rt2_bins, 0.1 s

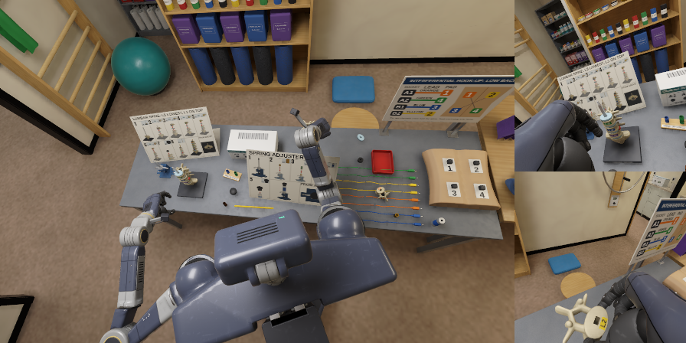R 529 -328 340, 40 10 -91, 25 -97 0, 23, tips 15 20 125, 15 73 125, 7 44 63, -10 43 56, -22 42 51. L 423 330 345, 17 -26 -95, -98 0 -17, 30, tips 15 -16 124, 15 -78 125, 7 -43 74, -10 -40 66, -21 -39 59. Base. Camera -11 -41 1305, 42 -1 -91, -31 -94 -14

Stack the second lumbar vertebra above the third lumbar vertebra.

0 126 131 126 127 130 127 233 128 128 128 128 128 128 128 128 128 128 128 128 128 128 128 128 129 128 128 128 128 174 128 128 128 128 128 128 128 128 128 128 128 128 128 128 128 128 128 128
